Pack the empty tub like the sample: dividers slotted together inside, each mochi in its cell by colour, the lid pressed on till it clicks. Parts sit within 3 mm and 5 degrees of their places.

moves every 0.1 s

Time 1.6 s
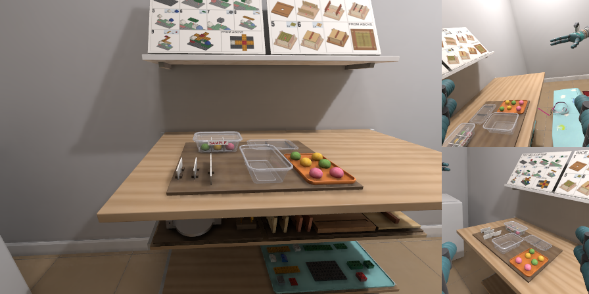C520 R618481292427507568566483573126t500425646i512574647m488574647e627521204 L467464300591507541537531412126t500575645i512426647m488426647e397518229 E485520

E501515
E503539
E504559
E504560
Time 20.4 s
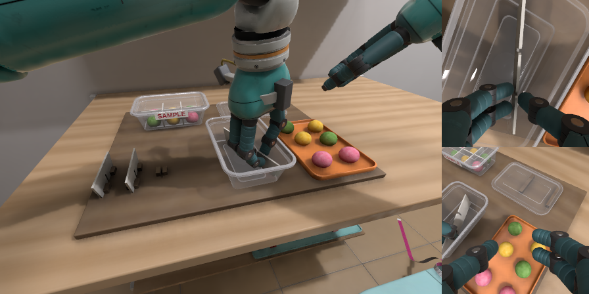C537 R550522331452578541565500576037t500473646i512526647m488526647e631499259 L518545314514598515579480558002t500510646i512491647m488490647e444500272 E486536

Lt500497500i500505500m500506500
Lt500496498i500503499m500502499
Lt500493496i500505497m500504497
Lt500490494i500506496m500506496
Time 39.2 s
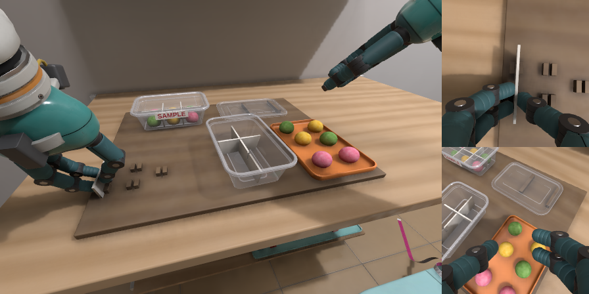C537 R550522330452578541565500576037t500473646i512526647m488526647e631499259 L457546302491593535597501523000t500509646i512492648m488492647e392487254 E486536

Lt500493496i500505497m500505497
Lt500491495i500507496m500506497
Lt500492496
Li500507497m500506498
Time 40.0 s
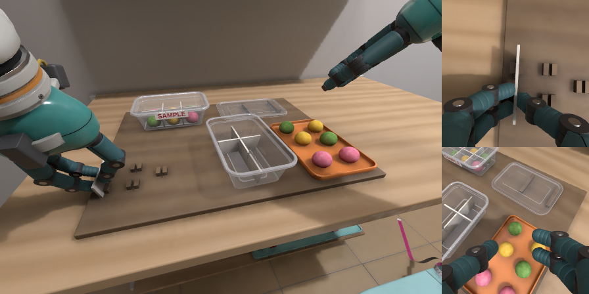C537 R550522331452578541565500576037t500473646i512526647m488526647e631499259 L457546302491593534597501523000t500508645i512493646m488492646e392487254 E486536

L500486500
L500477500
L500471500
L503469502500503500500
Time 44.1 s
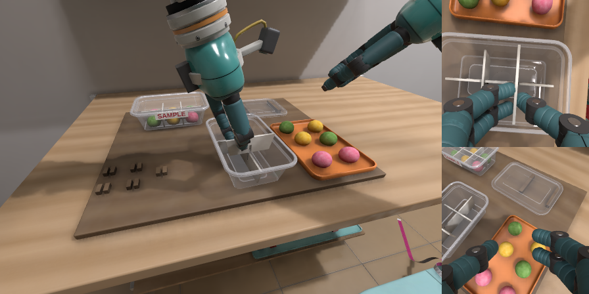C537 R550522331452578541565500576037t500473646i512526647m488526647e631499259 L509539314530595512529503404000t500508645i512493646m488492647e423481275 E486536

L500512500
L500509500
L500505500t500494497i500505498m500505498
Lt500498499i500502499m500502499
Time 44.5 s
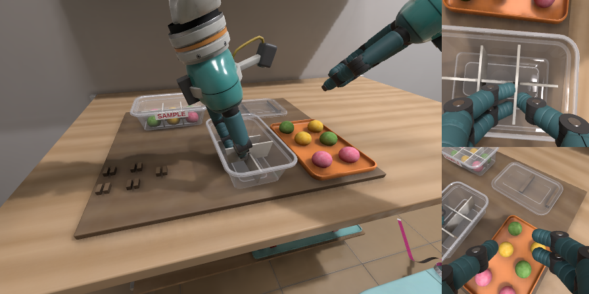C537 R550522330452578541565500576037t500473646i512526647m488526647e631499259 L509542314530595512529503404000t500508645i512493646m488492647e423483275 E486536

Lt500501500i500499500m500499500
Lt500502500i500498500m500498500
Lt500503500i500497500m500496500
Lt500504500i500496500m500495500
Lt500505500i500495500
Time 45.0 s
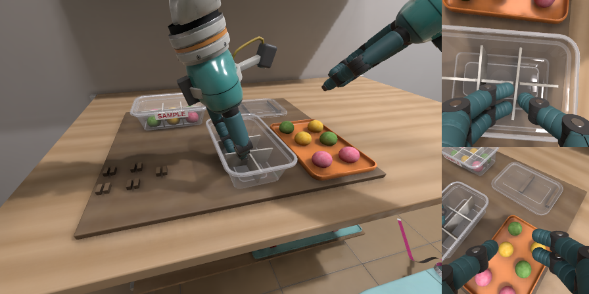C537 R550522331452578541565500576037t500473646i512526647m488526647e631499259 L509542314530595512529503404006t500512646i512490647m488489647e423483275 E486536

hold
hold
hold
hold
hold
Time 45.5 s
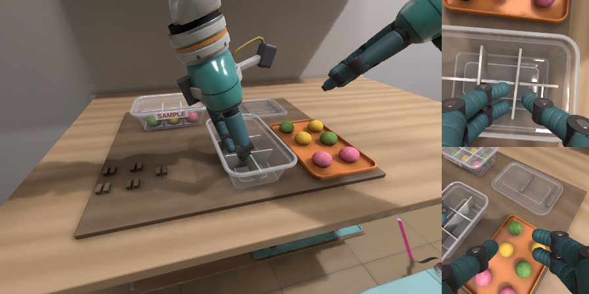C537 R550522331452578541565500576037t500473646i512526647m488526647e631499259 L509542314530595512529503404012t500515646i512486647m488486647e423483275 E486536

R506506493502499497500 L500491500
R512512486504497493500 L498480500
R516517481506496491500 L491474498501498500500
R518521478507495490500 L480474495502495499500
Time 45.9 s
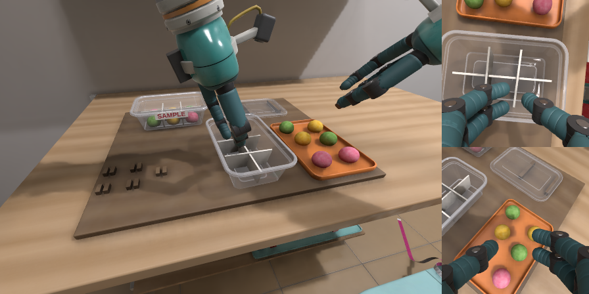C537 R556528324458579544561488578037t500473646i512526647m488526647e634499252 L506534313530594513531504405013t500515646i512486647m488486647e421479275 E486536

R515523481505496492500 L468480493502492497500
R510522487504498494500 L460487491503490496500
R505518494502499497500 L454492489503488496500
R502511498 L451492489503487496500
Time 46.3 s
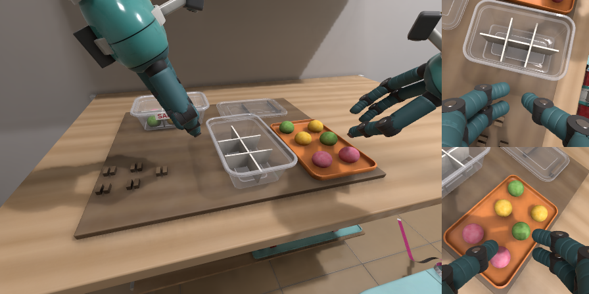C537 R560536319463580547558480579037t500473646i512526647m488526647e637500243 L488528309533591523546506412013t500515646i512486647m488486647e403476266 E486536

R501505500 L451492489503488496500
L454492489504489497500
L455492489503488497500
L455493489503488496500e466488458
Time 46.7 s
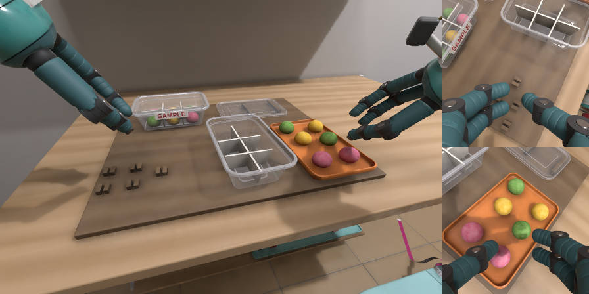C537 R560537319462580547558480579037t500473646i512526647m488526647e637500242 L467524305533588534562507422013t500515646i512486647m488486647e384474249 E486536

L453493489504488496500
L452492489504488496500
L452491489503488496500
L454492490503488496500
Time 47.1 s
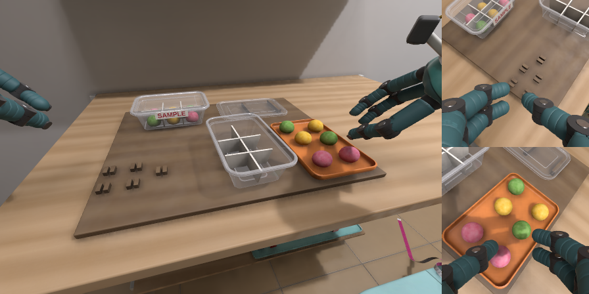C537 R560536319462580547558480579037t500473646i512526647m488526647e637500242 L446520300532583545576506435013t500515646i512486647m488486647e371467227 E486536

L453492490504487496500
L452492489504487496500
L453492489503488496500
L455492490503488496500
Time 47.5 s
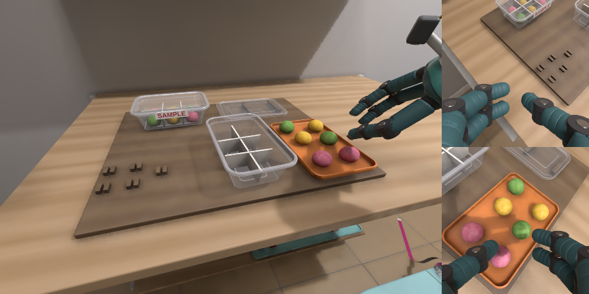C537 R560536319463580547558480579037t500473646i512526647m488526647e637500242 L425516296527579555587504451013t500515646i512486647m488486647e367455205 E486536

L456493491503488496500
L459493491503489497500
L470495494503492498500
L482497497502496499500
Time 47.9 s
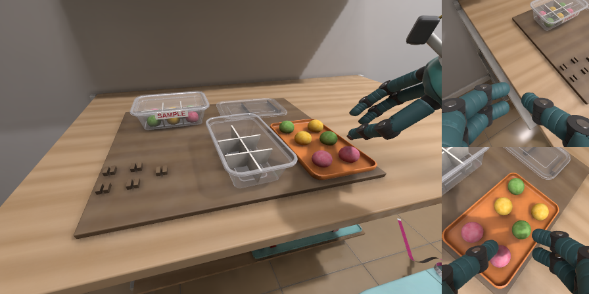C537 R560537319463580547558480579037t500473646i512526647m488526647e637500242 L409513293523575562593502463013t500515646i512486647m488486647e370443192 E486536

L492499499
L498500499500499500500
hold
hold
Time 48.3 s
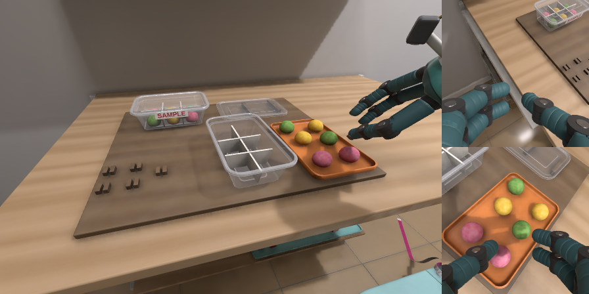C537 R560537319463580547558480579037t500473646i512526647m488526647e637500242 L408513292522575563594502465013t500515646i512486647m488486647e370442190 E486536

hold
hold
R498505498
R497510495
R496515492
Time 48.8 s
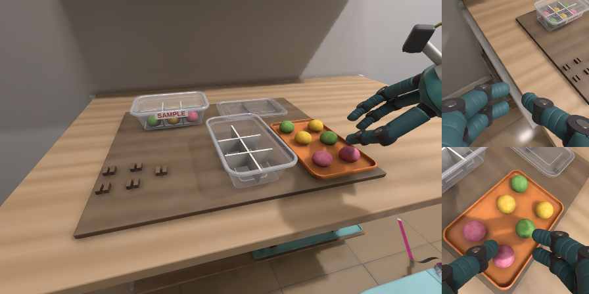C537 R559539318463580547558480579037t500473646i512526647m488526647e636501241 L408513292522575563593502465013t500515646i512486647m488486647e370442190 E486536

R497517492
R498517495499500499500
R499516498
R500511500
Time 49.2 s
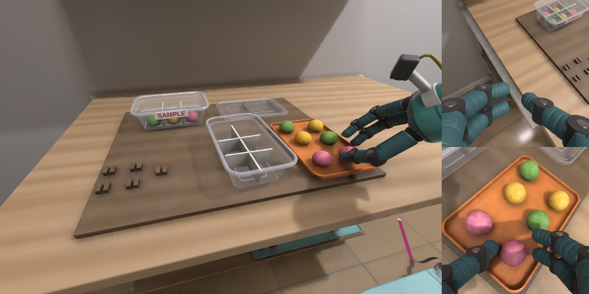C537 R558547316463581546558481579037t500473646i512526647m488526647e635505239 L408513292522575563593502465013t500515646i512486647m488486647e370442190 E486536

R500506500
hold
hold
Rt500505500i500496500m500496500
Rt500506500i500495500m500495500
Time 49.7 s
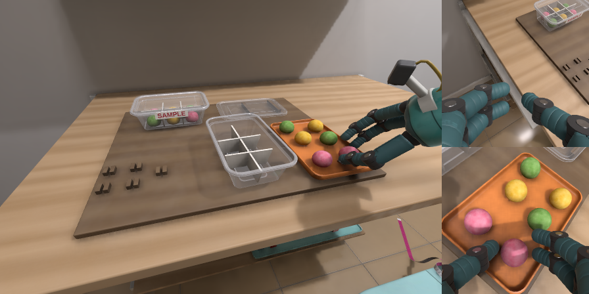C537 R558547316463581547558480579033t500475646i512525647m488525647e634506239 L408513292522575563593502465013t500515646i512486647m488486647e370442190 E486536

Rt500506500i500495500m500495500
Rt500504500i500495500m500495500
Rt500504499i500498500m500498500
Rt500506498i500496499m500496499
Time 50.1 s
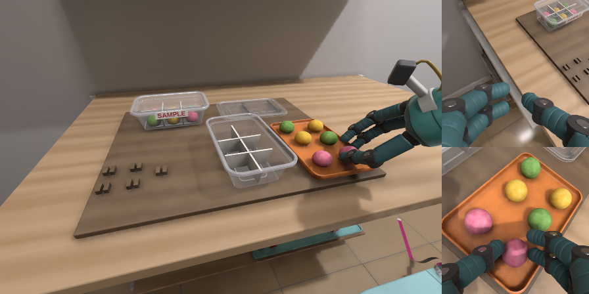C537 R558547316463581546558480579024t500480646i512520647m488521647e634506239 L408513292522575563593502465013t500515646i512486647m488486647e370442190 E486536

Rm500496499
hold
hold
Rt500502500i500499500
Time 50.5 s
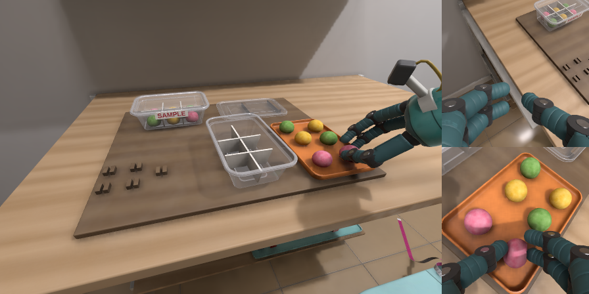C537 R558547316463581546558480579018t500483644i512518646m488519646e634506239 L408513292522575563593502465013t500515646i512486647m488486647e370442190 E486536

hold
R500496500
R500490500
R500482500t500501500
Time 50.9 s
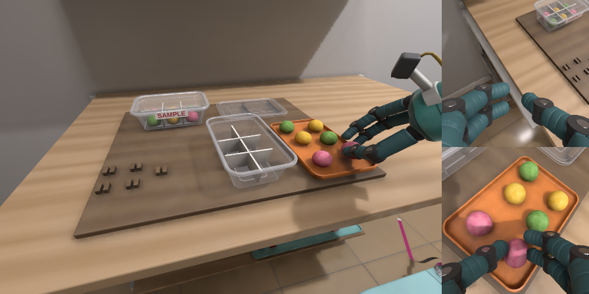C537 R558544316463581546558481579017t500484645i512517646m488519646e635505239 L408513292522575563593502465013t500515646i512486647m488486647e370442190 E486536

R499475500
R493473502500498500500t500500501i500501500m500499500
R484476505500496501500
R473484508500493501500
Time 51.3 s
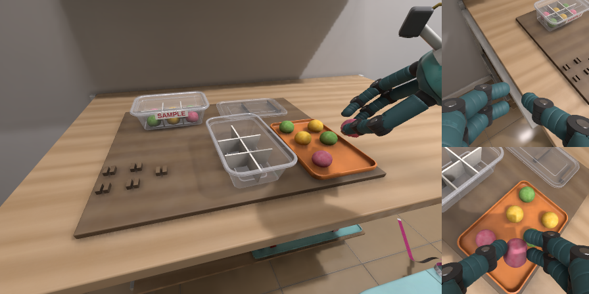C537 R553534318461580545554481582019t500482646i512518646m488519647e635501245 L408513292522575563593502465013t500515646i512486647m488486647e370442190 E486536

R464493511500491500500i500500501
R457498514500490500500t500501499
R452500514500489500500
R452500514500488500500m500498500
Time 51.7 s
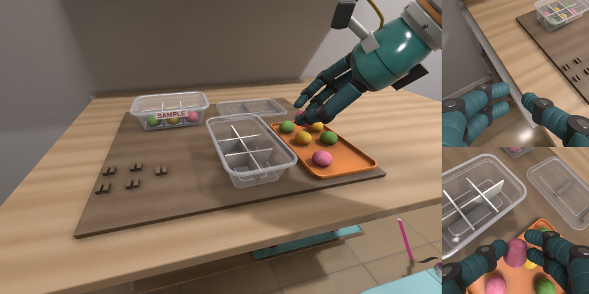C537 R534533323454580538540481590019t500482646i512518647m488519647e625505263 L408513292522575563594502465013t500515646i512486647m488486647e370442190 E486536

R455500513500489501500
R457501512500490501500
R459503512500490501500
R470507509500492500500
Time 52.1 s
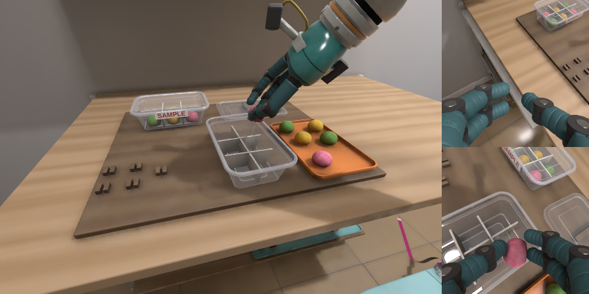C537 R515534328448580530526481595019t500482645i512518647m488519647e610509277 L408513292522575563594502465013t500515646i512486647m488486647e370442190 E486536

R482510505500496500500
R493510502
R499508501
hold
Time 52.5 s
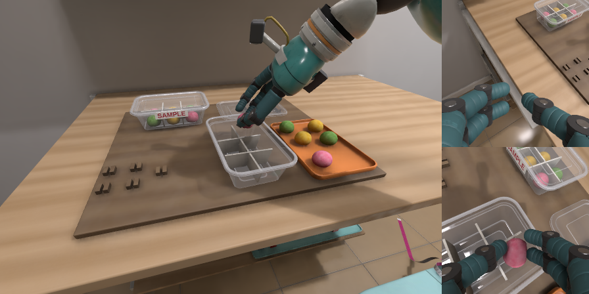C537 R512538329448580529524481595019t500482645i512518647m488519647e606512279 L408513292522575563593502465013t500515646i512486647m488486647e370442190 E486536

R500501500
hold
hold
R501502500
R501503500500499500500
